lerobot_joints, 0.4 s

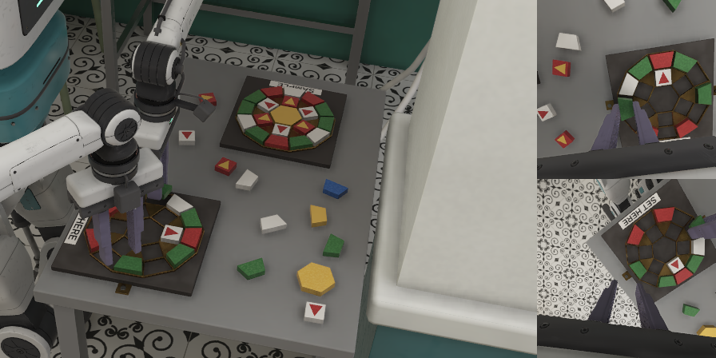R joints 80 73 -78 126 -91 93 -82, 355 -305 949, 0 0 -100, 71 71 0, 37. L joints 94 -6 -103 89 94 -77 -86, 356 -102 897, 0 0 -100, 0 -100 0, 26. Torso joints 381. Base. Camera 655 -1116 1896, -8 73 -68, 98 18 8
{"right_j1.pos": 79.7, "right_j2.pos": 73.1, "right_j3.pos": -78.2, "right_j4.pos": 126.2, "right_j5.pos": -91.1, "right_j6.pos": 93.1, "right_j7.pos": -82.4, "right_grip.pos": 29, "left_j1.pos": 93.8, "left_j2.pos": -5.6, "left_j3.pos": -102.7, "left_j4.pos": 89.1, "left_j5.pos": 94.2, "left_j6.pos": -77.1, "left_j7.pos": -86.1, "left_grip.pos": 20, "t1.pos": 381.4, "forward.pos": 0.0, "left.pos": 0.0, "turn_left.pos": 0.0}

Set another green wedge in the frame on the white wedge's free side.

{"right_j1.pos": 79.7, "right_j2.pos": 73.1, "right_j3.pos": -78.2, "right_j4.pos": 126.2, "right_j5.pos": -91.2, "right_j6.pos": 93.1, "right_j7.pos": -82.4, "right_grip.pos": 29, "left_j1.pos": 92.4, "left_j2.pos": -5.8, "left_j3.pos": -103.7, "left_j4.pos": 88.7, "left_j5.pos": 93.0, "left_j6.pos": -76.1, "left_j7.pos": -86.1, "left_grip.pos": 13, "t1.pos": 381.4, "forward.pos": 0.0, "left.pos": 0.0, "turn_left.pos": 0.0}
